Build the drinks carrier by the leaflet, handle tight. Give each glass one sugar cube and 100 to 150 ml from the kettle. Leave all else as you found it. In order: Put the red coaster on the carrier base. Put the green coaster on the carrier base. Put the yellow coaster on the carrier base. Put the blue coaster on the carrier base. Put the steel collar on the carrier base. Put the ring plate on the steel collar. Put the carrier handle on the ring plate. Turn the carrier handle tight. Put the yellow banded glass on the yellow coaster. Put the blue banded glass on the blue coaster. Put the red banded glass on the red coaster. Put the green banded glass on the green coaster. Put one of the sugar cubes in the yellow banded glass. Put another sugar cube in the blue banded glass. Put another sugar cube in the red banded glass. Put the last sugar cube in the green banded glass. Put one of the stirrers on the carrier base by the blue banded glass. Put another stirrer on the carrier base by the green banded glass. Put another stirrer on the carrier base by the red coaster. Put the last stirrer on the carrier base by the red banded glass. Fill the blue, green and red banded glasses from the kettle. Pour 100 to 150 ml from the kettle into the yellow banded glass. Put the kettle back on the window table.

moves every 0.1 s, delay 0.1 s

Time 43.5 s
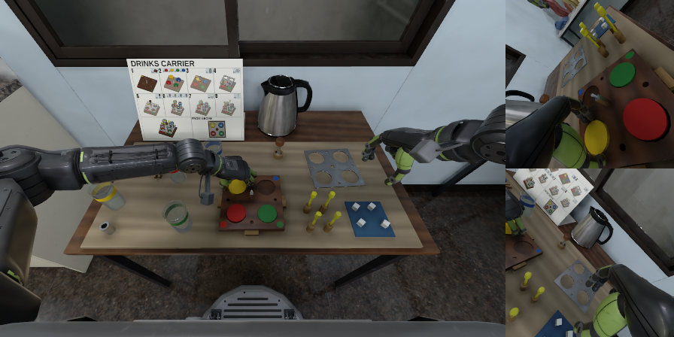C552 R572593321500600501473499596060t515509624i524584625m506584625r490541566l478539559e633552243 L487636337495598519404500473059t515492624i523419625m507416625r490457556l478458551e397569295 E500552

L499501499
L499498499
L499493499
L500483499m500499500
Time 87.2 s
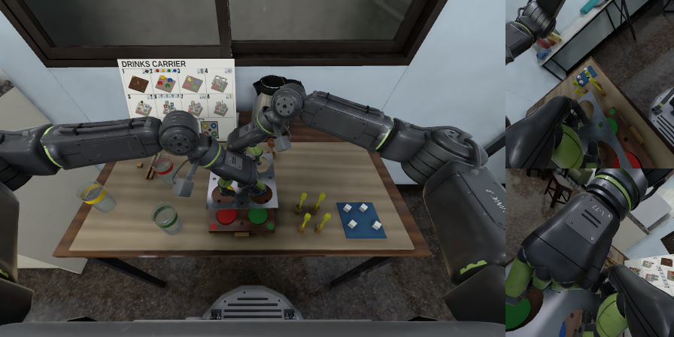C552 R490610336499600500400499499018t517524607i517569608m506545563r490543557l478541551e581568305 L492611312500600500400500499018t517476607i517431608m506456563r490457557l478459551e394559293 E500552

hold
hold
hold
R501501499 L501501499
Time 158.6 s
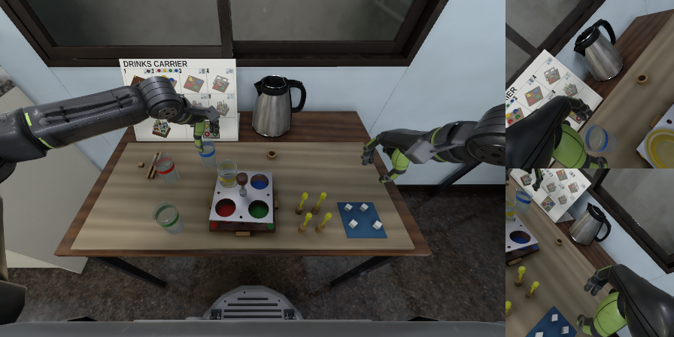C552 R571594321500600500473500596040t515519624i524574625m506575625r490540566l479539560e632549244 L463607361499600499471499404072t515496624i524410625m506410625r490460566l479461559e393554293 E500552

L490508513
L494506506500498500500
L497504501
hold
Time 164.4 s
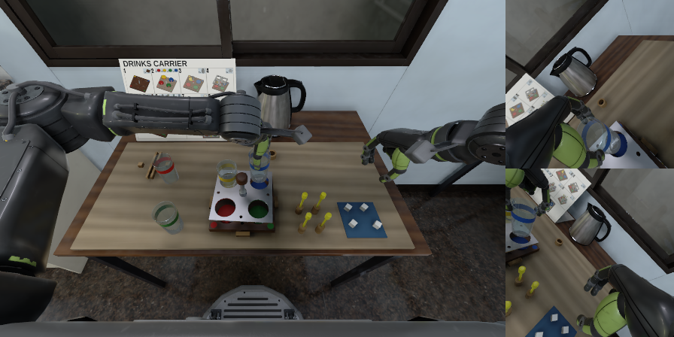C552 R570593321500600500473500596040t515519624i524574625m506575625r490540566l479539560e632549244 L504601336500600499476499403051t515486624i524420625m506419625r490457556l478458551e420549308 E500552

Re500499500 Le501498500
hold
hold
hold
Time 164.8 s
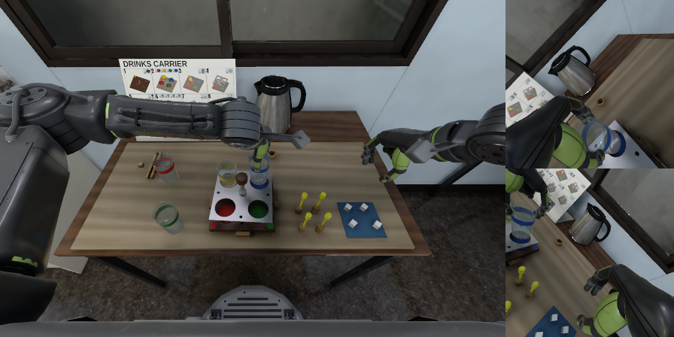C552 R570593321500600501473499596040t515519624i524574625m506575625r490540566l479539560e632549244 L504603336500600500476500403051t515486624i524420625m506419625r490457556l478458551e420549308 E500552

L499501499
L499504499
L499509500499500500500
L500513500
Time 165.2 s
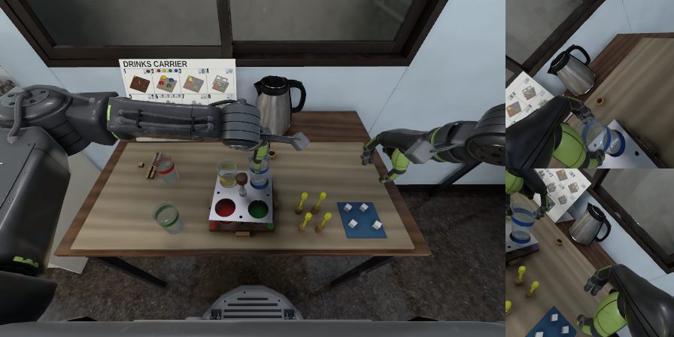C552 R570594321500600500473500596040t515519624i524574625m506575625r490540566l479539560e632549244 L504605336500600499476499403051t515486624i524420625m506419625r490457556l478458551e420550308 E500552

L500516500499500500500
L499517499
L499515499
L499511499
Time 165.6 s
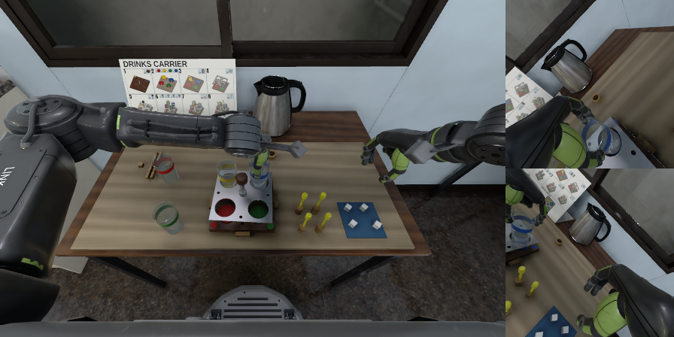C552 R570594321500600500473500596040t515519624i524574625m506575625r490540566l479539560e632549244 L504612336500600498476498403051t515486624i524420625m506419625r490457556l478458551e420555308 E500552

L499506499
L499503499t500488499i500505500m499506500
L499501499t500496500i500501500m500502500
Lt500501500i500499500m500499500
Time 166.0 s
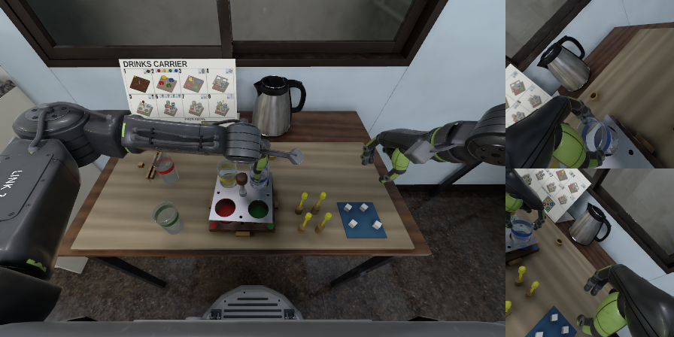C552 R570594321500600500473500596040t515519624i524574625m506575625r490540566l479539560e632549244 L504615336500600498476498403051t515486624i524420625m506419625r490457556l478458551e420557308 E500552

Lt500503500i500497500m501497500
Lt500505500i500495500m500495500
Lt500506500i500495500m500495500r500502504l501502502
Lt500504500m500498500r500501504l501503503
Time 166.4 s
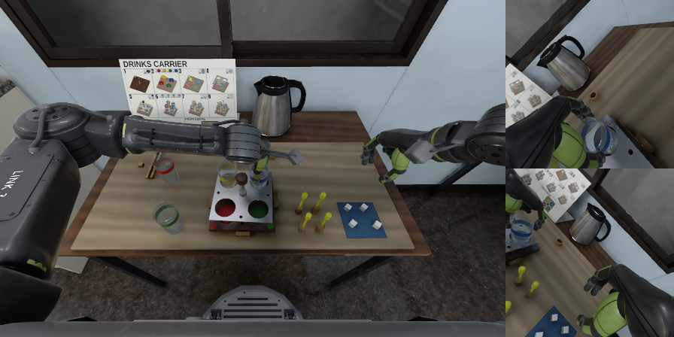C552 R570594321500600500473500596040t515519624i524574625m506575625r490540566l479539560e632549244 L504616336500600498476498403058t515489625i524417625m507416625r490457556l478458551e420557308 E500552

Lr500502507l500502505
hold
L499499499r500500504l500500503
Lr500500502
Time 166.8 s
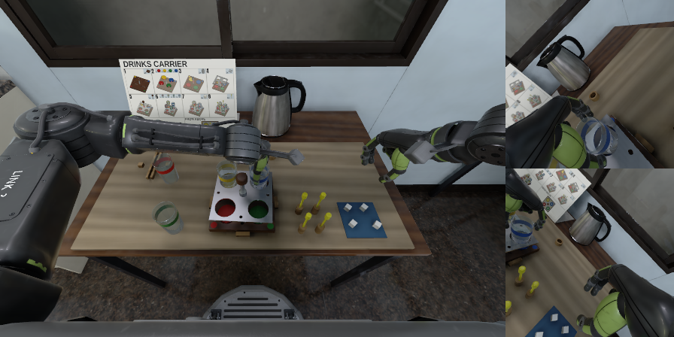C552 R570594321500600500473500596040t515519624i524574625m506575625r490540566l479539560e632549244 L504616336500600498476498403064t515493625i524414625m507414625r490459563l478461556e420557308 E500552

Lr500500502l501500502
hold
L499498499r500500502l500500502
L499495499
L499491499l500500501
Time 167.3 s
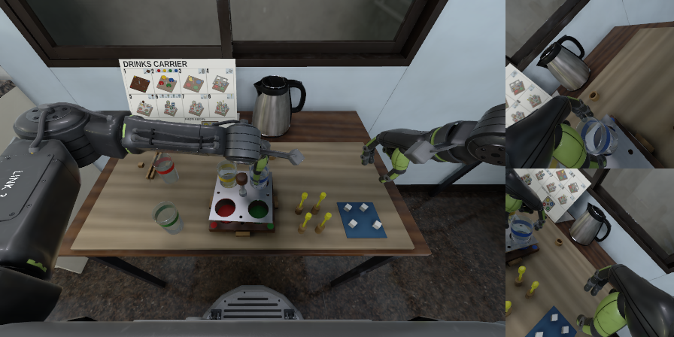C552 R570594321500600500473500596040t515519624i524574625m506575625r490540566l479539560e632549244 L504616336500600498476498403064t515493625i524414625m507414625r490459566l479461559e420557308 E500552

L499484499e501487501
L499477499
L495472499
L490471501t500504500i500496500m500496500
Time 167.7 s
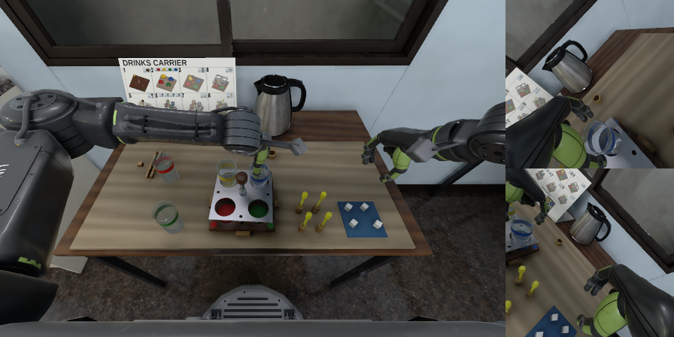C552 R570593321500600500473500596040t515519624i524574625m506575625r490540566l479539560e632549244 L504607336500600498476498403064t515493625i524414625m507414625r490459566l479461560e420552308 E500552

L481476502
L473484503t500503500
L463492505
L456499506e461500481
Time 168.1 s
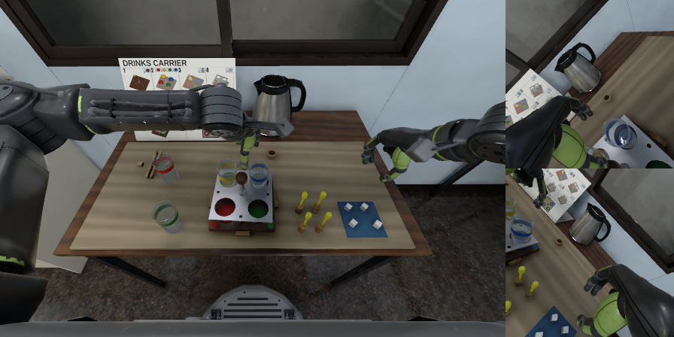C552 R570593321500600500473500596040t515519624i524574625m506575625r490540566l479539560e632549244 L494598338500600498476498403072t515497625i524410625m507410625r490459566l479461560e412547305 E500552

L452504507501500500500e460500477
L450506507
L449506507
L449505507
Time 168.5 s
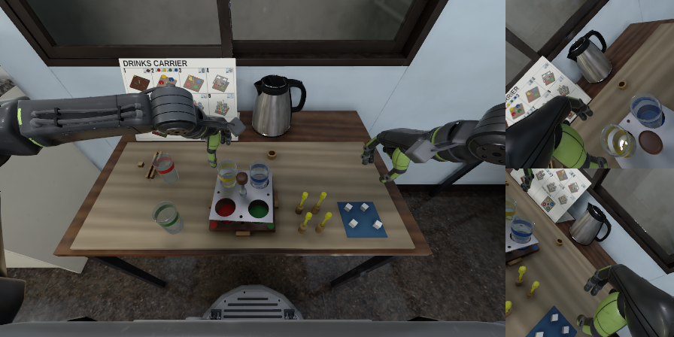C552 R571593321500600500473500596040t515519624i524574625m506575625r490540566l479539560e632549244 L473601341500600499476499403072t515497625i524410625m507410625r490459566l479461560e395548295 E500552

L450506507
L450506507e471503468
L450506507501500500500e475502468
L451506507e478502469
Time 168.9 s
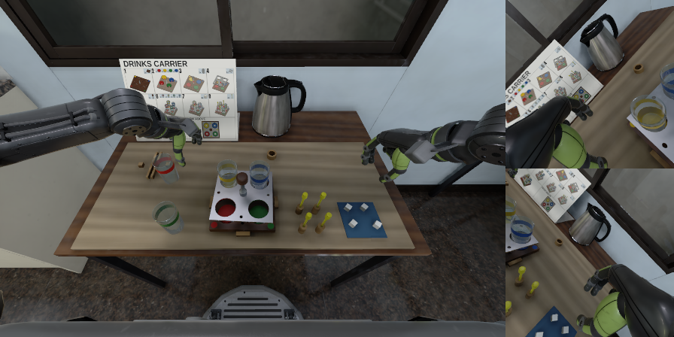C552 R571594321500600500473499596040t515519624i524574625m506575625r490540566l479539560e632550244 L451604345500600499475499403072t515497625i524410625m507410625r490459566l479461560e381551281 E500552

L455508506e483503475
L461509505e488503479
L470509504e491503484
L479508503e495503490
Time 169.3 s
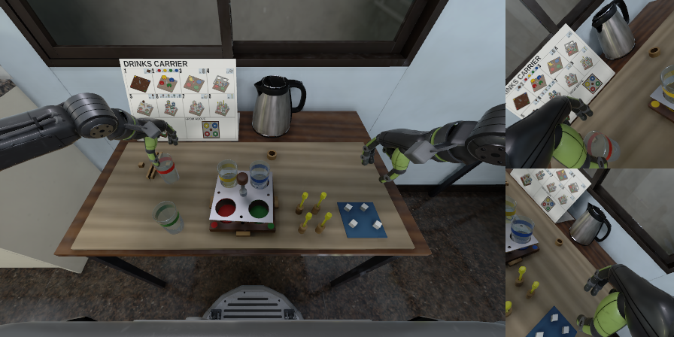C552 R571594321500600500473500596040t515519624i524574625m506575625r490540566l479539560e633549244 L433608348500600500475499403072t515497625i524410625m507410625r490459566l479461560e374552269 E500552

L488506501e497500495
L495504500e499499498
Le500500500
L500500499
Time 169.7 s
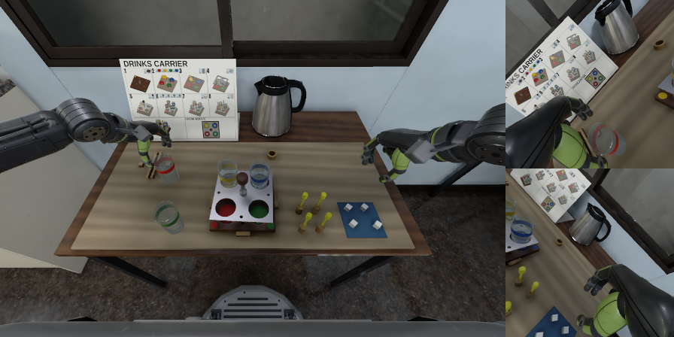C552 R571594321500600500473500596040t515519624i524574625m506575625r490540566l479539560e633549244 L428611348500600500475499403072t515497625i524410625m507410625r490459566l479461560e373553267 E500552

hold
R500499499
hold
hold
hold
L501499500
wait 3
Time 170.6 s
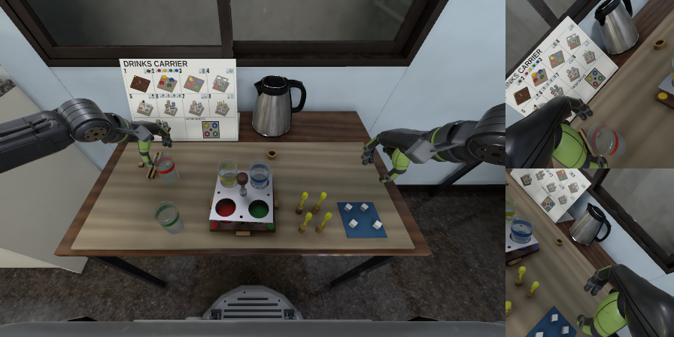C552 R571594321500600500473500596040t515519624i524574625m506575625r490540566l479539560e633549244 L428611348500600500475499403072t515497625i524410625m507410625r490459566l479461560e373553267 E500552

L500502498
L500506498
L499511499
L499516499
L500516499
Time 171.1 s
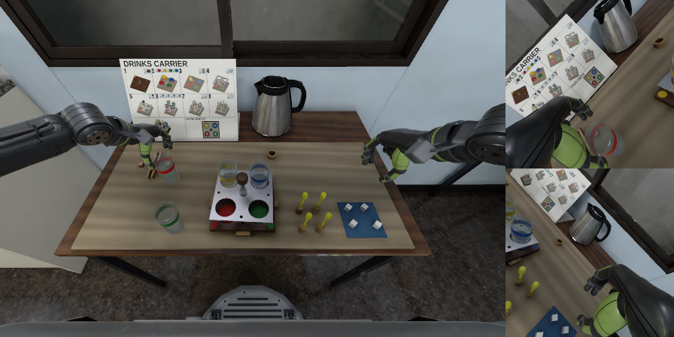C552 R571594321500600500473500596040t515519624i524574625m506575625r490540566l479539560e633549244 L428614348500600500475499403072t515497625i524410625m507410625r490459566l479461560e373554267 E500552

L500513499
L500508499
L500504499
hold
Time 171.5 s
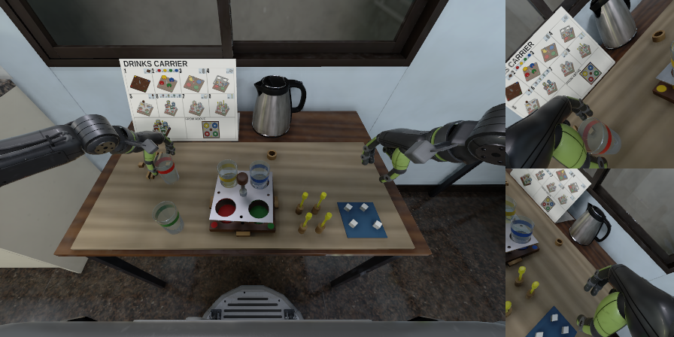C552 R571594321500600500473500596040t515519624i524574625m506575625r490540566l479539560e633549244 L428620348500600500475499403072t515497625i524410625m507410625r490459566l479461560e373556267 E500552

L500500499
Lt500495500i500506500m500506500
Lt500489500i500512500m500512500
Lt500489500i500511500m500512500
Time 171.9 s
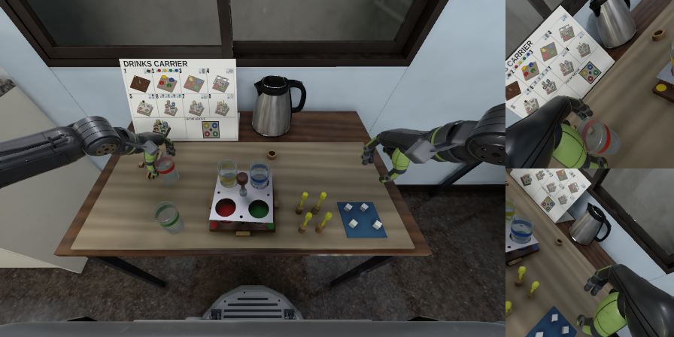C552 R571594321500600500473500596040t515519624i524574625m506575625r490540566l479539560e633549244 L428621348500600500475499403070t515496625i524411625m507411625r490459566l479461560e373556268 E500552

Lt500492500i500505500m500505500
Lt500501500m500501500
Lt500495500i499502500m500503499r500500499l500500499
Lt501489499i499505500m500506499r500500497l501500497
Lt501486498i499506499m500507498
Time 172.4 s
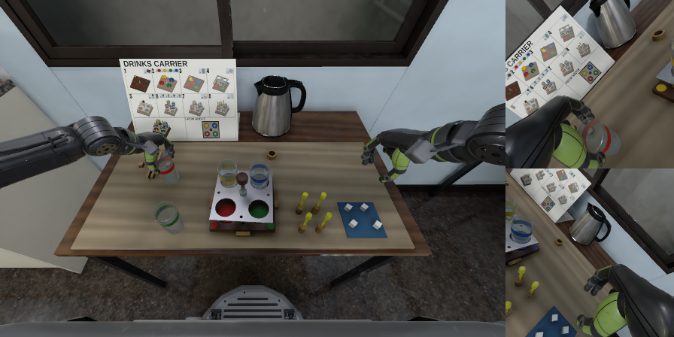C552 R571594321500600500473500596040t515519624i524574625m506575625r490540566l479539560e633549244 L428621348500600500475500403054t515489625i524420625m507419625r490459566l478461559e373556268 E500552

Lr500500497l501499497
Lt500485498i500509499m499510498r500500497l501499497
hold
Lr500500497l500500498
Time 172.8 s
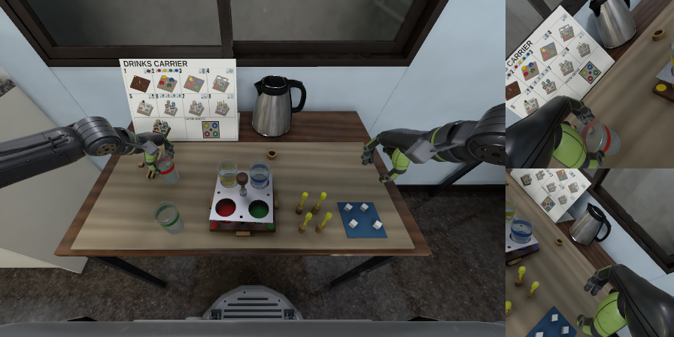C552 R571594321500600500473500596040t515519624i524574625m506575625r490540566l479539560e633549244 L428621348500600500475499403051t515487624i524422625m506420625r490459562l479460555e373556268 E500552

hold
Li499507499r500500497l500500498
L500495499
L501492499
L504489497501503500500m500508498r499499498l500499499
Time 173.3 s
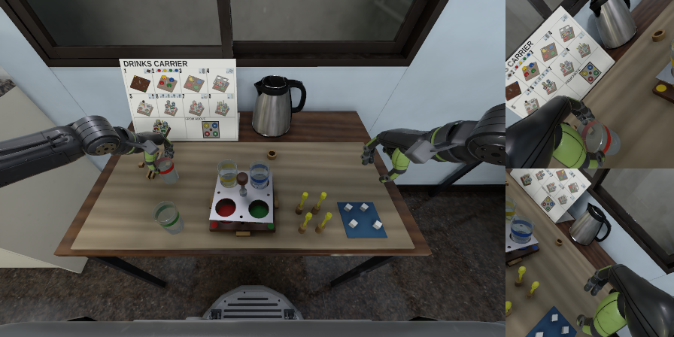C552 R571594321500600500473500596040t515519624i524574625m506575625r490540566l479539560e633549244 L429620348500600500475500403051t515488624i524422625m506421625r491459558l479460552e373556267 E500552

L509486493500507500500
L515483488500511500500
L521482484500516500500
L528483480500521499500m500508499r500499499l500499499
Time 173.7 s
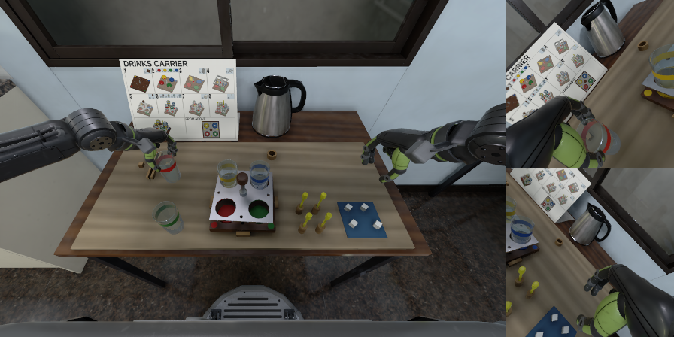C552 R571594321500600500473500596040t515519624i524574625m506575625r490540566l479539560e633549244 L434614345500600500463500407051t515488624i524422625m506420625r490459557l479459552e373554267 E500552

L533484477500524499500
L535485475500525500500
L536486474500526500500
L537486474500527500500e506494513
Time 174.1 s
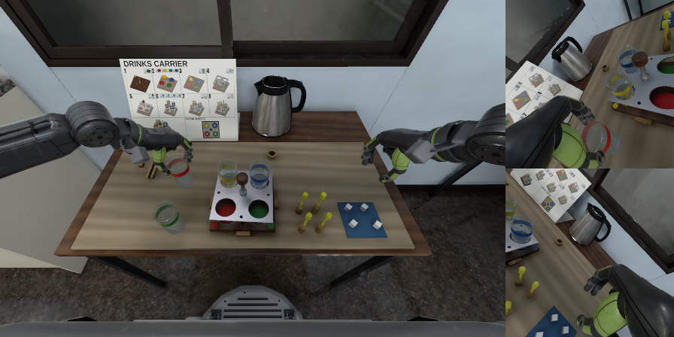C552 R571594321500600500473500596040t515519624i524574625m506575625r490540566l479539560e633549244 L448608335500600500432500426051t515487624i524422625m506420626r490458556l478458551e373553268 E500552

Re500499500 L536485474500527500500e509493516
L536486474499527500500e511494518
L535487475499526499500
L534487476500525499500
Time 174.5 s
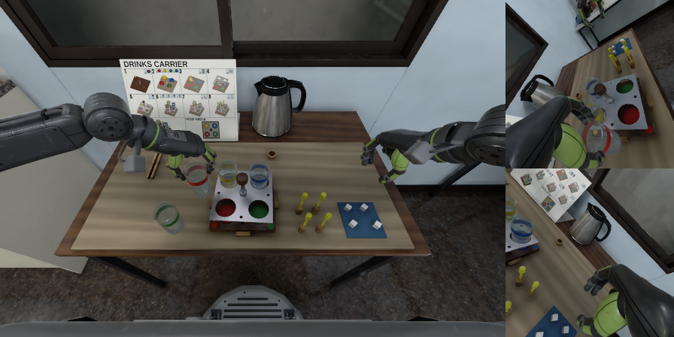C552 R571594321500600500473500596040t515519624i524574625m506575625r490540566l479539560e633549244 L464602324499600500408500460051t515487624i524422625m506420626r490458556l478458551e377551275 E500552

L532490477500524500500
L526496481500519500500
L520501485499514499500
L512505490499510499500
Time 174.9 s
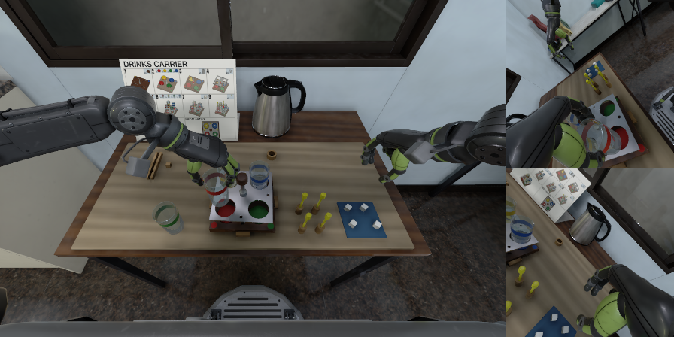C552 R571594321500600500473500596040t515519624i524574625m506575625r490540566l479539560e632549244 L477600315500600500400500491051t515487624i524422625m506420626r490458556l478458551e383550284 E500552

L506507494500506500500
L502507497
L500505498
L499502499
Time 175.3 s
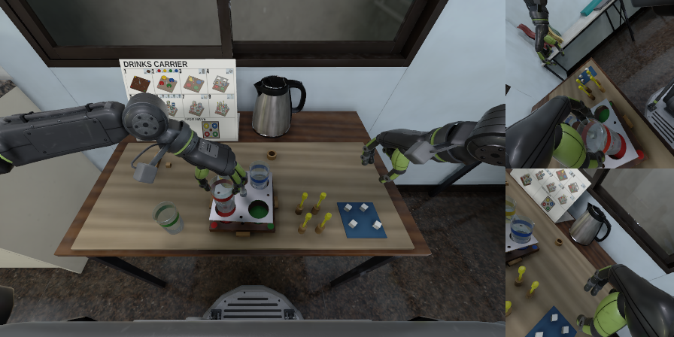C552 R571594321500600500473500596040t515519624i524574625m506575625r490540566l479539560e632549244 L480603313500600500400500499051t515487624i524422625m506420626r490458556l478458551e386552287 E500552

hold
hold
hold
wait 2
L498499499
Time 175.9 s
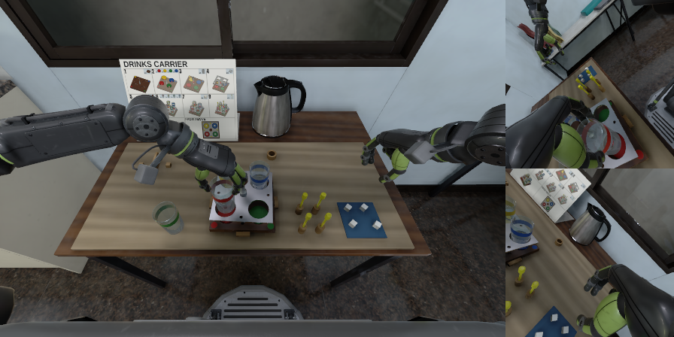C552 R571594321500600500473500596040t515519624i524574625m506575625r490540566l479539560e632549244 L480604313500600500400500499051t515487624i524422625m506420626r490458556l478458551e386553287 E500552

hold
hold
hold
L499501498501500500500
L499504498
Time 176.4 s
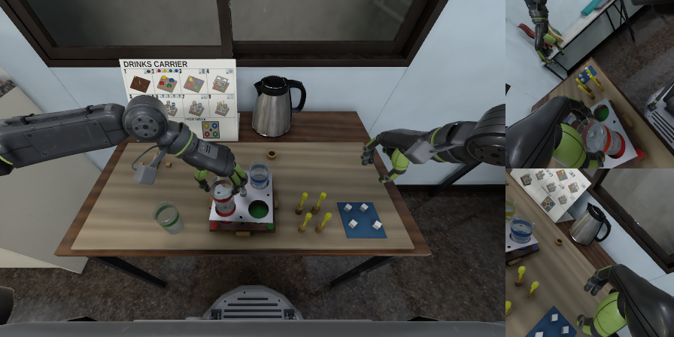C552 R571594321500600500473500596040t515519624i524574625m506575625r490540566l479539560e632549244 L480604313500600500400500499051t515487624i524422625m506420626r490458556l478458551e386553287 E500552

L499509497501500500500e500499500
L499513497e501503500
L499516498501500500500e501508500
L499516499e501508500
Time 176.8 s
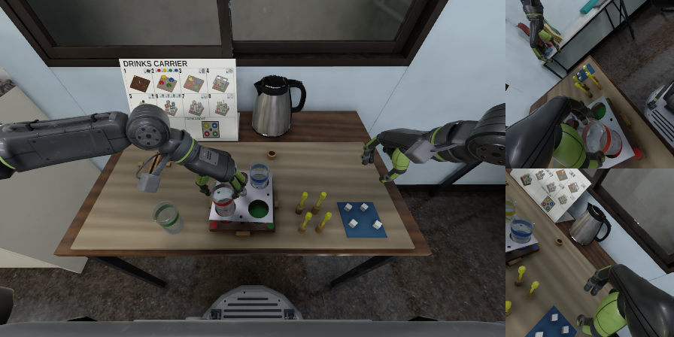C552 R571594321500600500473500596040t515519624i524574625m506575625r490540566l479539560e632549244 L480608313500600501400500499051t515487624i524422625m506420626r490458556l478458551e386553286 E500552

L499514499e502505501
L500510499
L500506499
L499503499t500489499i499506499m500507498r500499500
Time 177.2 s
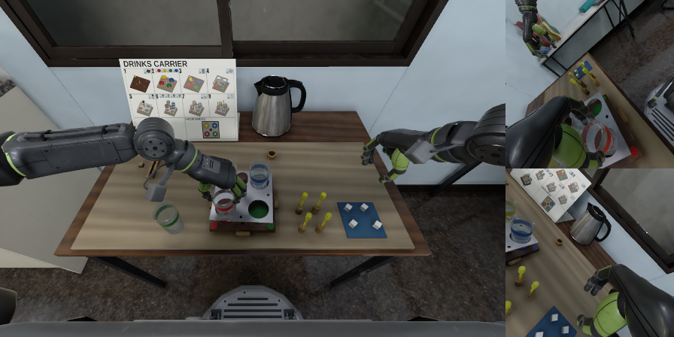C552 R571594321500600500473500596040t515519624i524574625m506575625r490540566l479539560e632549244 L480615313500600501400500499051t515487624i524422625m506420626r490458556l478458551e386556286 E500552

Lt500496500i500502500m500502500
Lt500501500i500499500m500499500r500501500
Lt500503500i500496500m500496500r500501500
Lt500505500i500495500m500495500
Lt500505500i500493500m500494500r500500503l500502504
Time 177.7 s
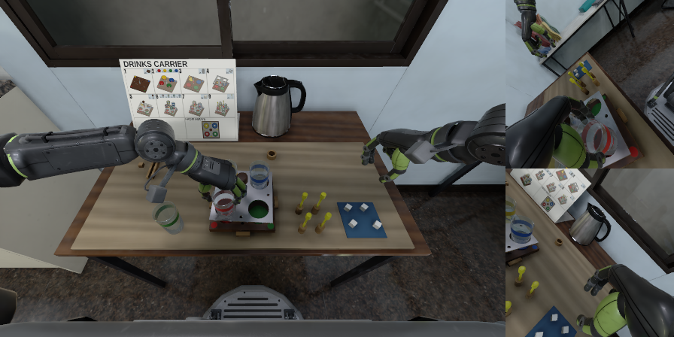C552 R571594321500600500473500596040t515519624i524574625m506575625r490540566l479539560e632549244 L480615313500600502400500499055t515490624i524420625m506418626r490458556l478458551e386557286 E500552

Lt500502500i500495500m500497500r500501504l500501503
Lr500501507l501502506
Ll501501503
Lr500500504l500500502
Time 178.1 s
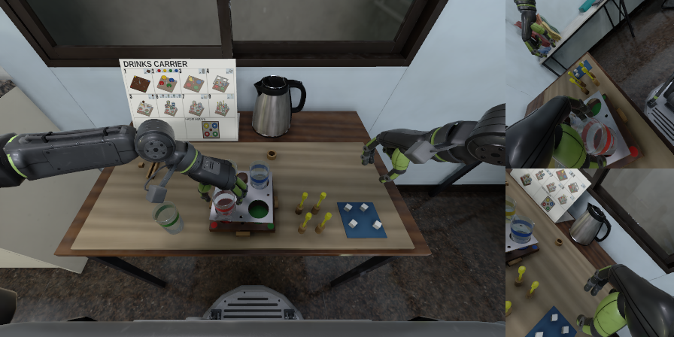C552 R571594321500600500473500596040t515519624i524574625m506575625r490540566l479539560e632549244 L479615313500600502400500499065t515493624i524414625m506414626r490459561l478460554e386557286 E500552

Lr500500502l500500502
Lr500500502
hold
Ll500500502
L500495499
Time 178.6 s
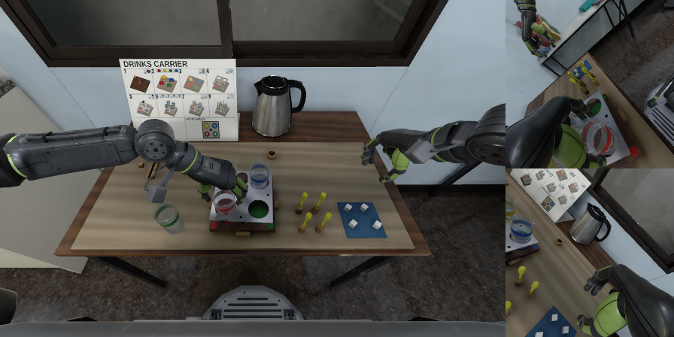C552 R571594321500600500473500596040t515519624i524574625m506575625r490540566l479539560e632549244 L479615313500600501400500499064t515493624i524414625m506414626r490459566l478461558e386557286 E500552

L500491499
L499484499
L497479498t500504500i500496500m500496500l501500500
L491477497
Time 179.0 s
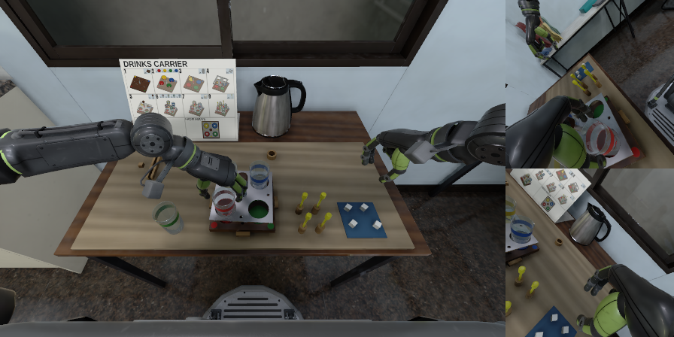C552 R571594321500600500473500596040t515519624i524574625m506575625r490540566l479539560e632549244 L479610313500600502400500499065t515493624i524413625m506413626r490459566l478461560e386555286 E500552

L483479496
L473485494
L464493492499500500500
L456500491
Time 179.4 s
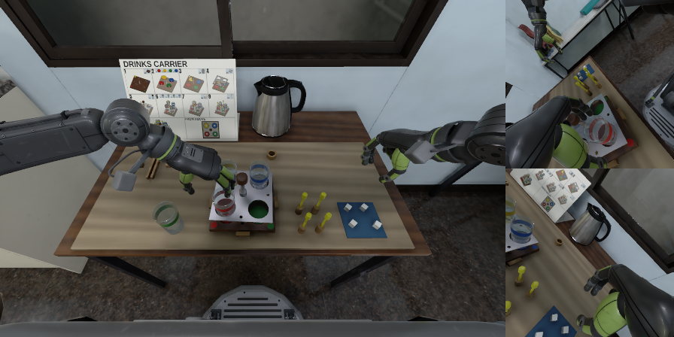C552 R571594321500600500473500596040t515519624i524574625m506575625r490540566l479539560e632549244 L470603311500600502400500499072t515497624i524410625m506410626r490459566l479461560e380552280 E500552

L452506490
L453510490
L459511491499500500500
L468511493
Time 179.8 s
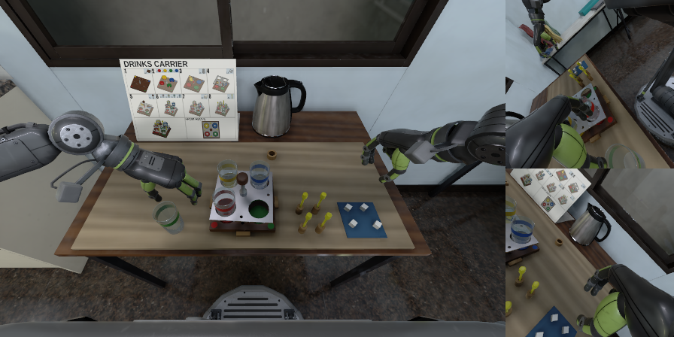C552 R571594321500600500473500596040t515519624i524574625m506575625r490540566l479539560e633549244 L451606307500600501400500498072t515497624i524410625m506410626r490459566l479461560e371554262 E500552

L477510495
L487508498
L495506499
hold
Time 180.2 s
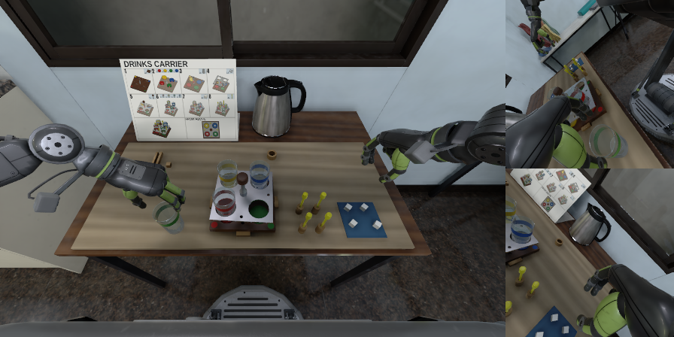C552 R571594321500600500473500596040t515519624i524574625m506575625r490540566l479539560e633549244 L442611305500600500400500498072t515497624i524410625m506410626r490459566l479461560e368555253 E500552

L500500500
hold
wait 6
L500503499
L499507499
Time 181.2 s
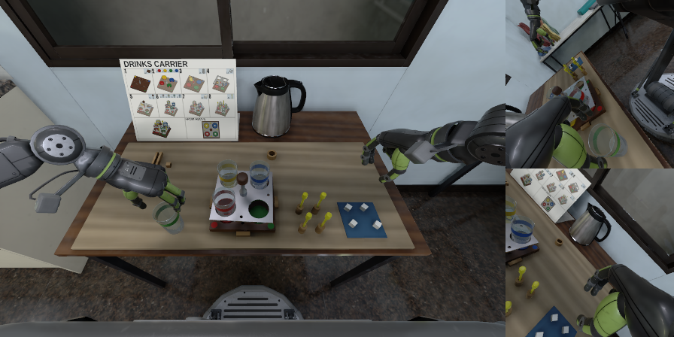C552 R571594321500600500473500596040t515519624i524574625m506575625r490540566l479539560e633549244 L442611305500600500400500498072t515497624i524410625m506410626r490459566l479461560e368555253 E500552

L498512499
L498516499
L499516499e500499502
L500513499e501499503
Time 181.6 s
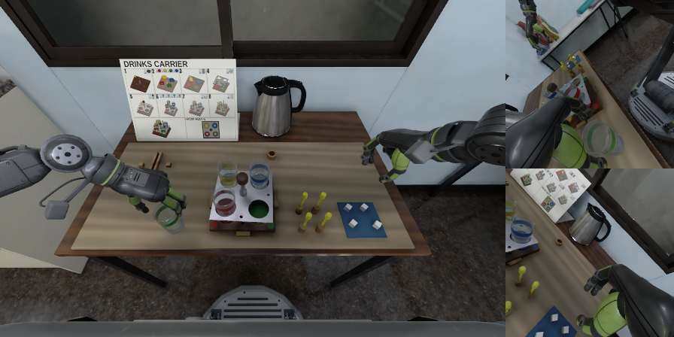C552 R571594321500600500473500596040t515519624i524574625m506575625r490540566l479539560e633549244 L441617305500600500400500498072t515497624i524410625m506410626r490459566l479461560e368556253 E500552

L500508500
L500505499
hold
hold
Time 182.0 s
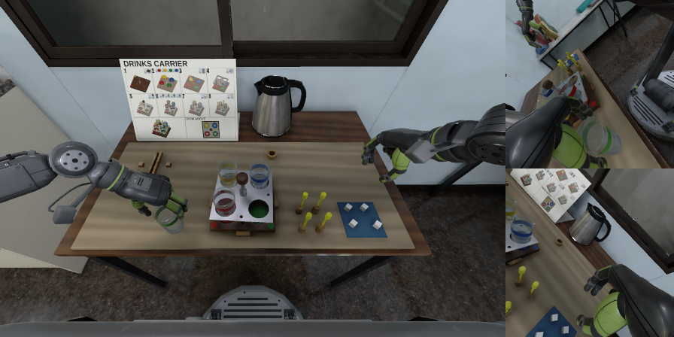C552 R571593321500600500473500596040t515519624i524574625m506575625r490540566l479539560e633549244 L441621305500600500400500498072t515497624i524410625m506410626r490459566l479461560e368556254 E500552

Lt500494500i500506500m500506500
Lt500488500i500512500m500512500
Lt500488500i500512500m500512500
Lt501496500i500502500m500501499
Lt501492500i499501500m500502499r500500498l500500498
